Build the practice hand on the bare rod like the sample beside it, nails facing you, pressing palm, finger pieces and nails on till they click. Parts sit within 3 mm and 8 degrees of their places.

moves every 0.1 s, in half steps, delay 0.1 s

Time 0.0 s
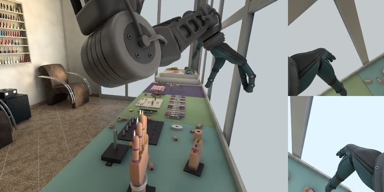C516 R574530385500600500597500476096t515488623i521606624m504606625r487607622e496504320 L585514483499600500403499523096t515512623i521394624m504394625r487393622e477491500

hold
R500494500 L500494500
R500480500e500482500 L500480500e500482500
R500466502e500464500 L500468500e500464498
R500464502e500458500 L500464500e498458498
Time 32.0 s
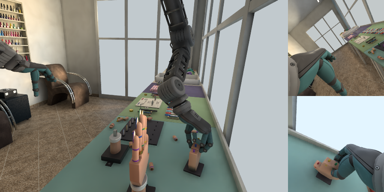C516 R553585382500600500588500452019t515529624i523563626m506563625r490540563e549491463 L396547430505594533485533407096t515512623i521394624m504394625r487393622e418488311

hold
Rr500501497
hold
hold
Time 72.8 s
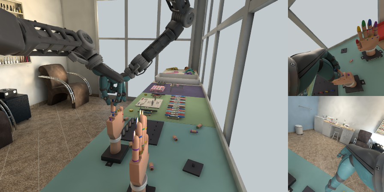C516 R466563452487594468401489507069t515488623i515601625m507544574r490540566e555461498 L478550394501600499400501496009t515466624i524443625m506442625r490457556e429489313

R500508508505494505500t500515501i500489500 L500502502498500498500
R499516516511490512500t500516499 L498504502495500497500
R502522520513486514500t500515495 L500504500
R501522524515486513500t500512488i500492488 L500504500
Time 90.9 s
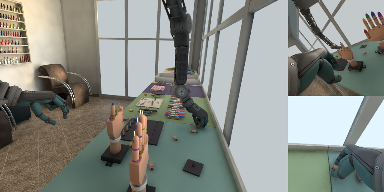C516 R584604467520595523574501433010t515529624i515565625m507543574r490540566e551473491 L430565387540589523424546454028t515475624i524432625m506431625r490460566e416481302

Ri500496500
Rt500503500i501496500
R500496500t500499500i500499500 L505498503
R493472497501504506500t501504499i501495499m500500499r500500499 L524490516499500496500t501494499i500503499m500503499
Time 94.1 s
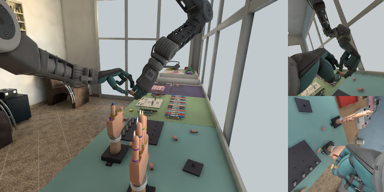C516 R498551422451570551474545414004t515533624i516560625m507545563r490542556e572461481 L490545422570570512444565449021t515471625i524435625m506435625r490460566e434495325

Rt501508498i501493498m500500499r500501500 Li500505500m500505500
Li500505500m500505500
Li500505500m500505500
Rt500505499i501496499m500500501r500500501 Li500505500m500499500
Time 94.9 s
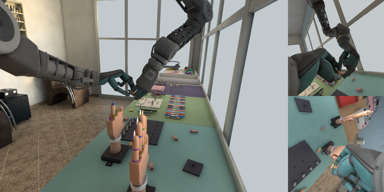C516 R498551422451570551474545414005t516532624i515561626m507545564r490543557e572461481 L491546422571570511444565449012t515471625i524447626m506441626r490460566e433495326

R505494495t500500499i500500499 L498498498500500502500t501489497m500506498
R519476484498498498500t500498500i499501500 L486484493500504510500r500500497
R538464478494494493500t500496500i500504500m500499503r500499503 L474472483500510520500m499507497r500500497
R573484495484484483500i500505500m500500504r500499505 L470472465501518536500t499491498
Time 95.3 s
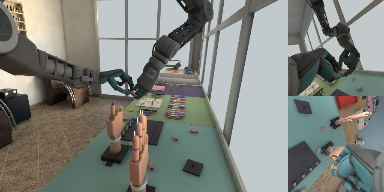C516 R500548421451571551475544414007t516531624i515562625m507545563r490543556e573459481 L490544421569572511441564450008t516468624i523447625m506442626r490460563e432495325

R600514520474476473500t499497500m500497506r500499506 L473478450502526551500m500508496r500500497
R612538540470478472500m499499507r500499506 L480488441502530559500t499490497m500508496r500499497e462488473
R608550547470486476500m499500504r500499505 L483498438502530561500t500488497i499503499m500509496e477488478
R591552544474496481500m499501504r500499504 L489508447502526551500t500488496r500499497e489492486
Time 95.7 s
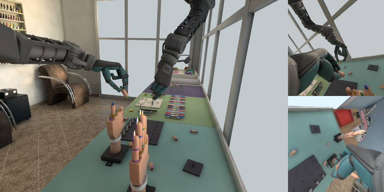C516 R519550423458585531495532405012t515527624i515567625m507542569r490542562e576444489 L483541411541591502415539464008t516468625i523447625m506442626r490459560e423492319

R576548539479500486500m500500502r500499502 L492514463502520540500
R569546537483502489500m500500502 L494518471501516535500t499488496r500499498
R571550536486506491500m500501502 L498522480501512526500i499504498m499509495
R572556540486508493500m500501502 L500528490499508516500
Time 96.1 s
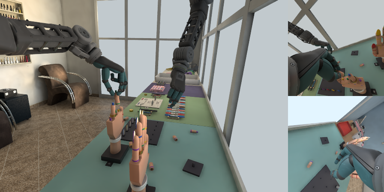C516 R538561431468593515499516401013t515527624i515568625m506543572r490540566e574438492 L480543401509600499403508479008t516468624i523447625m506442626r490458557e421491316

R577562545485510495500 L501524496500506508500
R586572550485514495500 L500512500
R590580549487520499500 L500502500500500502500i500502499r500499499
R583586546492524502500e479578480
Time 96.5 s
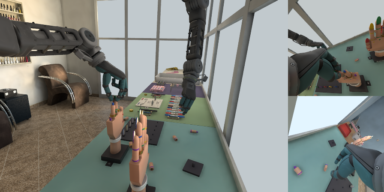C516 R555575441473596507491505401014t515527624i515568625m506544574r490540566e570444495 L479548400500600500401500484007t516468624i523448624m506442626r490458556e421492317

R563584540497522505500
R529574531499516506500
R511552516501510504500
R504526507502506502500
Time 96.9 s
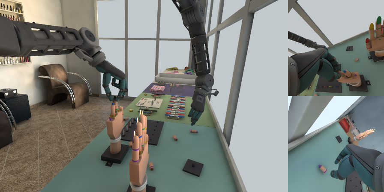C516 R568593449470595507475500403014t515527624i515568625m506544574r490540566e565461489 L479548400500600500401500483007t516467624i524448624m506442626r490457555e422492317

hold
hold
Lt498489497i499502500m500510496
R504506499 L502502498502500500500
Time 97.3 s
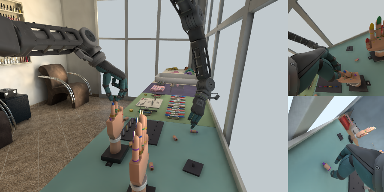C516 R568596450470595509473500404014t515527624i515568625m506544574r490540566e564465487 L479548400500600500401500483007t516467624i524448624m506442626r490457555e422492317

R508520498 L503502495509500502500
R507532494 L502500491513500505500
R499534496 L502500491515500505500
R496526501t500504500i500496500 L503502495513500503500
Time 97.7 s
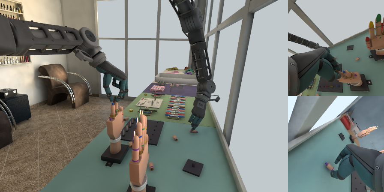C516 R569600450470595509473500404014t515527624i515568625m506544574r490540566e563469484 L480548399498600505401499483008t515468624i523448625m506442626r490457555e421490315

R496514503 L502504498
R500506502t500504500i500496500 L502506500
Rt500504500i500496500 L500508500
Ri500496500 L500508500
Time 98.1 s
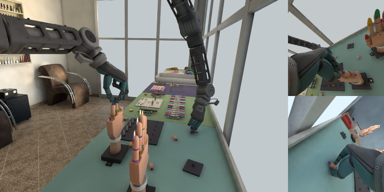C516 R569604450470595509473500404008t515530624i515564625m506544574r490540566e561473482 L480549399496599511401498483008t515468624i523448625m506442626r490457555e420489313

Rt500504500i500495500
Rt500504500i501495500
Rt500504500i501494500
Rt500503499i501495498
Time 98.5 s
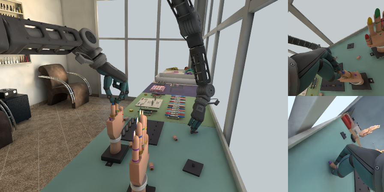C516 R569604450470595509473500404004t515534624i515562626m506544574r490540566e561473482 L480549399496599511401498483008t515468624i523448625m506442626r490457555e420489313

Rt501507497i502490496m500500497r500500498 Lt499483494i499503498m499513493r500500501
Rt501512496i502486495r500500497 L496506501499500496500t500478491i499506497m499515491
Ri502488496m500500497 Lt500477491m499516491
Rm500500497r500500497 L494508501m500517491
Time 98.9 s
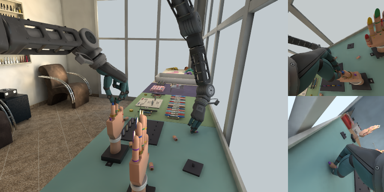C516 R569604450470595509473500404002t515534624i516559625m506544572r490540564e561473482 L480549399498599511401499483006t515467624i523449624m505442626r490457556e419489313

Rm500500497r500500497 L494510499
Rt502512496m500500497 L491516498
Rm500500497r500500497 L491522498t498481493i499503499m502518491r500500499
L491526498
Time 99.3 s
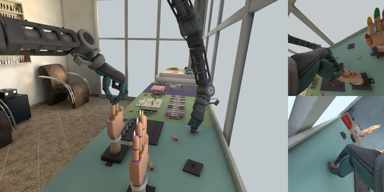C516 R569604450470595509473500404002t515535624i516559625m506544569r490540561e561473482 L479550399499599511401501483003t516464623i523451623m503442625r490457556e418489313

Rm500500497r500501497 L491526496
Lt502479492i498506497m501515494
Rm500500497r500501498 L493516497
L498510498
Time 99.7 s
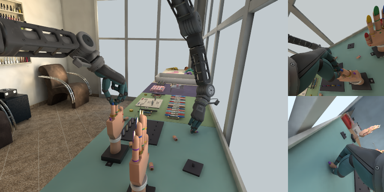C516 R569604450470595509473500404002t515535624i516559625m506544566r490541557e561473482 L479551399499599512401501483003t516464623i523451623m505441626r490457555e418489313

L502506500
Rm500501498r500502499
L500506498
hold
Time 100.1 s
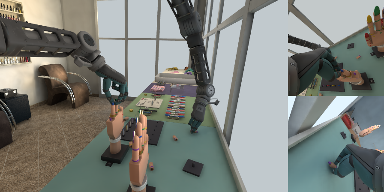C516 R569604450470595509473500404002t515535624i516559625m506545563r490543556e561473482 L479551399498599511401500483004t517464623i523450623m506441626r490457555e418489313

hold
R495478497501506494500 Lt500488496i499504498m500509496
R488452490499516486500 L500504498t500499500i500501500m500501500
R472434473495528475500 Lt500502500i500498500m500498500
R451428453492540463500 L500500498498502500500t500501500i500499500m500499500
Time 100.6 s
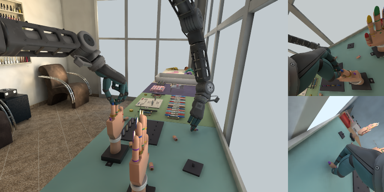C516 R568599449475596511468502405002t515535624i516559625m507545562r490543556e564466486 L479551399498599511401500483005t517465623i523450624m506440626r490457555e418489313

R434424440489544457500 L502476498500506500500t500502500i500497500m500498500e504498499
R427426432485544458500 L505448497504512501500t500504500i500495500m500497499e501496496
R429436433484538462500 L520448488511522504500t499505500i500489501m500496499r500502504e497498496
R440448439483528467500 L533460481517532505500t499503501i500490502m500497499r500503506e496502501
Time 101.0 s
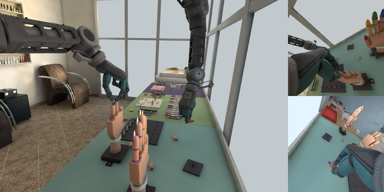C516 R556583437508600506441509420002t515535624i516559625m507545562r490543556e570451491 L480546399498599512401500488010t516468623i523447623m506437627r490457555e419489313

R446452446484524471500 L544466477520538506500i500492502m500499500r500503507e497504505
R437448442483524467500t503512496 L559470469522546508500m500501500r500501506e502504510
R427442432482526461500 L576474462526554509500r500500505e509506512
R417440427479524457500 L585478456528558508500m500501499e517510515
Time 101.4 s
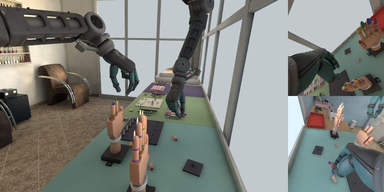C516 R544571424533594489429517431002t516535624i516559625m507545562r490543556e574449488 L490537394499596527401495516020t515471624i523437625m506435626r490460563e418489313

R419440425477520458500 L586482453528556508500i500499500e524512516
R421440425479514457500e478568474 L576482462522544508500e525508513
R421442425479508457500 L559484471515530503500e525504511
R423444424479502459500 L531490483506516501500
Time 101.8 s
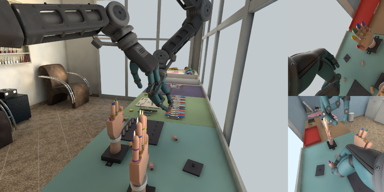C516 R528557407557576469427530439002t517535624i516559625m507545562r490543556e571460484 L508533385508589545416482551020t515471624i523436626m506436625r490460566e423491317

R427448432484498462500 L509498494
R441456443488494470500 L500500500500500500500
R458468458491494477500t500511496
R477482476495496487500
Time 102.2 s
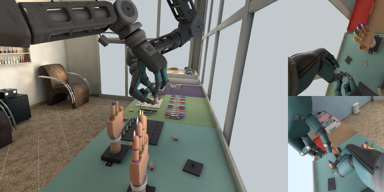C516 R513545391575553461437541434002t517535624i516559625m507545562r490543556e560478476 L512531383510588547420479556020t515471624i523435626m506436625r490460566e425492317

hold
hold
hold
hold
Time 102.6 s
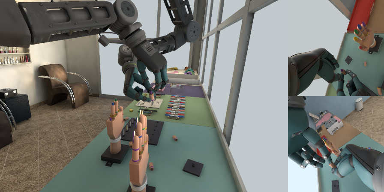C516 R510542388579548461441543432002t517535624i516559625m507545562r490543556e556482474 L512531383510588547420479556020t515471624i523435626m506436625r490460566e425492317

hold
L495512497502502498500
L491526496503504495500
L492530502503502495500
L499526506t500495500i500505500m500504500
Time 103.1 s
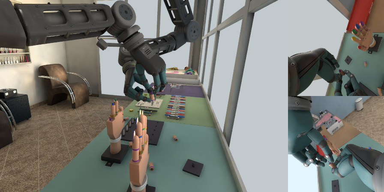C516 R510543388579548461440543432002t516535624i516559625m507545562r490543556e556482474 L511534383512587548420480557020t515471624i523435626m506436625r490460566e422492317

L501518506
Lt500495500i500506500m500504500
L502502500t500495500i500506500m500504500
Lt499495500i500504500m500504500
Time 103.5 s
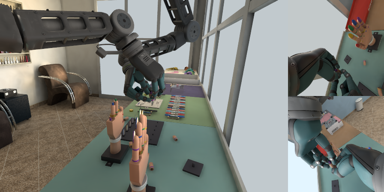C516 R510543388579548461440543432002t516535624i516559625m507545562r490543556e556482474 L511538384513586549420481557012t516466625i523440626m506439625r490460566e421492318

L500500500t499500499i500500499m500505500
Lt500495498i500504498m500501499
Rt501509497i501491497 Lt501490497i499506498m500502498r500500498
Rt500503499i500497499 Lt501488497m500502498r500500497
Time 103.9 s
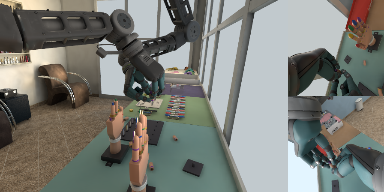C516 R510543388579548461440543432002t516535624i516559625m507545562r490543556e556482474 L511538384514586549420481557010t515466625i524442625m506442626r490460566e421492318

R498500500t500499500i500501500 Lt501490497m500503498
R498498500t500497500i500503500 Li499506498m500504498r500500497
R495496503t500499500i500501500 L500496498r500500497
R476486513504502499500t500498500i500502500 L493480487
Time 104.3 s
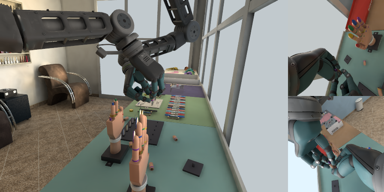C516 R510542388579548461440543432005t516533624i516561625m507545562r490543556e556482474 L511538384513586549420481557008t515464624i524442626m506441625r490460563e421492318

R456478525510506498500t500496500i500504500m500499503r500499503 L481462475r500499497
R450488545527516492500m500500504r500497506 L453454471t501490497i498506498m499505498
R456506564547530488500t499496500i499503500m500499508r500497507 L428462476498500500500r500499497
R458524582557538488500m500499504r500498506 L410496500488500502500t502489497i498507498r500499497
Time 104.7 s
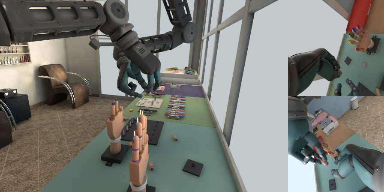C516 R502539394578550461438551441010t516529624i516565625m507545565r490542558e554483475 L506531380514586549420481557008t515464624i524443626m506441625r490459559e416489314

R463536596558540492500m500500503r500500504 L407534523475498507500t502488496m500505498e457506521
R465544605556542496500m500500502r500500503 L417560542458496513500t502487496i499508497r500499498e492528551
R468550609555544501500m500501503 L432570547446494515500e517544574
R470556612552544505500m500500502 L446570546448494513500e526542578
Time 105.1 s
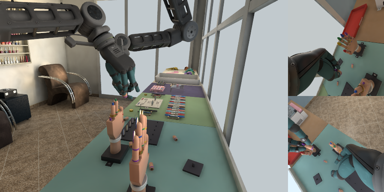C516 R493547414569562462430571488012t515527624i515566625m507544569r490540565e555480479 L487536382509594532420488559007t515464624i524443626m506441625r490458556e407490318

R470558610549542510500m500500502 L457568538455496511500e523534569
R473562608546540515500m499500502 L472558522473498508500e514518546
R473564608543538518500 L486544511e504508520
R477566605539536522500m500500502 L494524501
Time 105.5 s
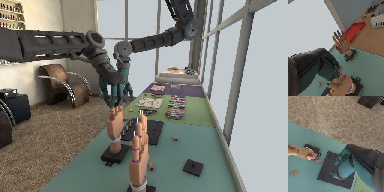C516 R486560439553579468430561536012t515527624i515566625m507544572r490540566e558477480 L477551389500600501419500558007t515464624i525443625m506441625r490457555e411497332

R476568603538534525500 L498508500500500500500
R478572603536532527500
R480576600533528532500
R483580593530524535500
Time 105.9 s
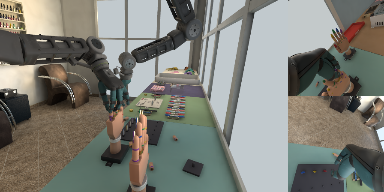C516 R480575463531593482436535568012t515527624i515566625m507544574r490540566e559478477 L476554389500600500419500558007t515464624i525443625m506441625r490457555e411498332

R485582585528522535500e486528464
R491574555521516530500e482532463
R496562527513510522500e482530463
R499538506506504511500 Lt503487496m500506498
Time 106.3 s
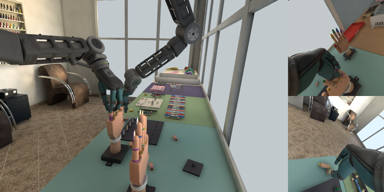C516 R475592482505600497443505582012t515527624i515566625m507544574r490540566e557484470 L476554389500600500419500558007t515464624i525443625m506441625r490457555e411497332

hold
hold
R502500500
hold
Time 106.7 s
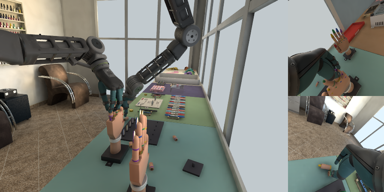C516 R475597483500600500445500583012t515527624i515566625m507544574r490540566e555486467 L476554389500600500419500558007t516464624i525443625m506442625r490457555e411498332

hold
R488512492 L498506500
R477524486 L496510501498500498500
R477530486 L496512499
R491530494t500503500i500495500 L498510500500500498500
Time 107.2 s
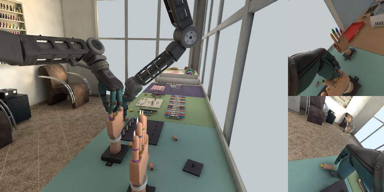C516 R473599481500600500445500583012t515527624i515566625m507544574r490540566e553488465 L476555389501600499419501558007t516464624i525443625m506442625r490457555e411498333

R500522498
R498510498t500503501i501495500 L500504500
Rt500503501i501495500 L500504500
Rt500504500i501495500
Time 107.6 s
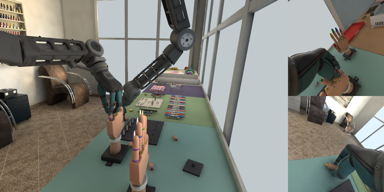C516 R471604480500600500445500583008t515530624i515561625m507544574r490540566e549491463 L476556389502600499419502558007t516464624i525443625m506442625r490457555e411498333

R500502498500500500500t500501500i500498500
Rt501506498i501495498m500500499
R502502498t501511497i501491497m500500497r500500497 Lt504484495i497509497m499506497r500500501
Rt501514495i502487495 L500504498504500499500t504477491i497512495m499510495
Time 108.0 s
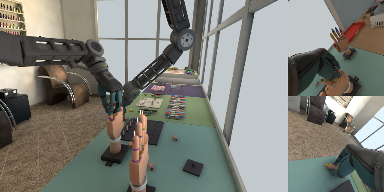C516 R471604481500600501445499583006t515530625i516560626m507544574r490540566e549491463 L476556389502600499419502558007t516464624i525443625m506442625r490457555e411498333

Rt501512496m500500497r500500497 L499504496506500499500t505476490i497513495
Rt500512496i502487495m500500497r500500497 L497506496504500499500t504476490i497514495m500511495
Ri502487496m500500497 L496508501
Rt501513497m500500497r500500497 L494512501
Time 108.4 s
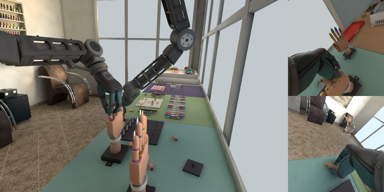C516 R471604480500600500445500583004t515532624i516559625m507544570r490540562e549491463 L476556389502600501419501558005t516463624i525443625m506442624r490457556e410497331

L492518502
Rm500500497r500501497 L490522502
L490524502
L490520502
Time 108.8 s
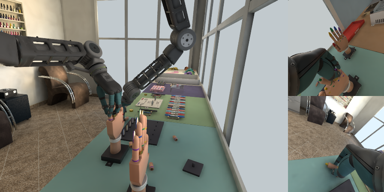C516 R471604480500600500445500583004t515532624i516559625m507544567r490540559e549491463 L476558389503600501419502558005t516463624i524443626m506442625r490457556e410497332

Rm500500497r500501498 L490518500t502477491i497513495m499511495r500500499
L496510499
L500504498
Rm500501499r500501499 L502504498
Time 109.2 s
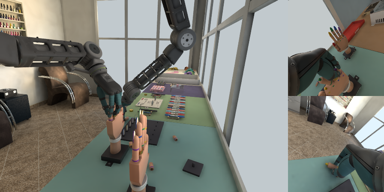C516 R471604480500600500445500583004t515532625i516559625m507544564r490542556e549491463 L476558389503600501419502558005t515462624i525443626m506441625r490457556e410497332

hold
hold
R498472498490500500500 L500504498t501488496i498506498m500505498
R498442492475498499500e533462550 L500502498t500499500i500500501m500501500
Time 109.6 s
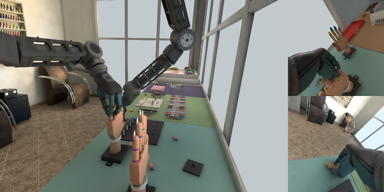C516 R471603480500600499445501583005t515532625i516559626m507545563r490543555e549491463 L476558389502600502419501558005t515462624i525444626m505441625r490457555e410497332

R505424476459496498500e538444576 L502502500t500502500i500498500m500498500
R509418455444492497500e533430589 L500500500t500499500i500500499m500500499
R520414437438492497500e525422591 L500482500501498496500t500501499i500499499m500498499
R526412427434492495500e518420584 L500456502502496491500t500502500i500496500m500496500
